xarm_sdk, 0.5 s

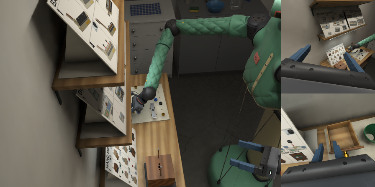R 892 -114 116, 69 0 -72, 0 -100 0, 31. L 528 610 683, 82 -55 -16, -57 -74 -35, 110. Base. Camera 863 1073 1495, -4 -70 -72, -99 10 -5
right.set_servo_cartesian([892.2, -113.7, 115.7, -179.9, -43.9, 0.2])
right.set_gripper_position(237)
left.set_servo_cartesian([527.8, 609.9, 683.4, -114.6, -67.4, -101.3])
left.set_gripper_position(850)
base.move(0.0, 0.0, 0.0)

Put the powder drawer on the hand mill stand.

right.set_servo_cartesian([914.4, -113.4, 63.4, -180.0, -43.8, -0.3])
left.set_servo_cartesian([527.8, 609.9, 683.4, -114.5, -67.4, -101.4])
base.move(-0.1, 0.2, 0.0)
